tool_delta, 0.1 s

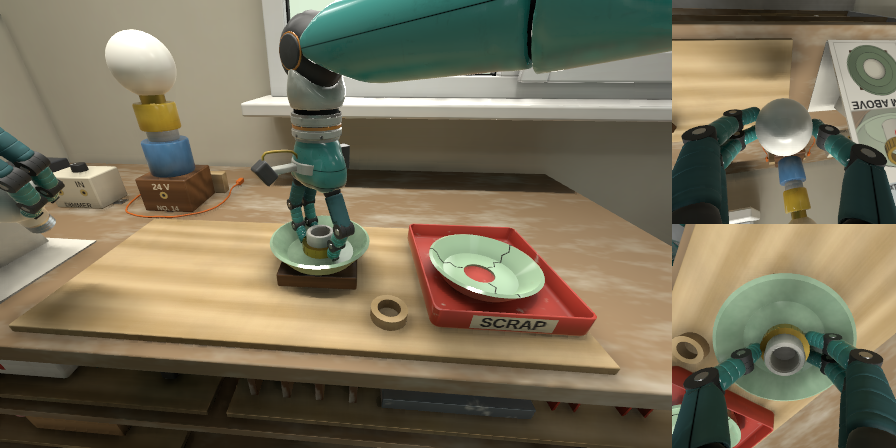R -22 220 345, 0 100 0, -58 0 81, 45, tips 0 -32 145, 12 31 146, -12 30 146. L -349 114 272, -11 91 39, -98 -16 10, 51, tips 0 35 145, 12 -33 146, -12 -32 146. Base. Head 9 29. Camera 277, 0 49 87, 100 0 0

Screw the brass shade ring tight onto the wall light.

R500500501500500556486t500520494i500484496m500484496 L500500499500500500485t500482495i500515496m500515496 E501500
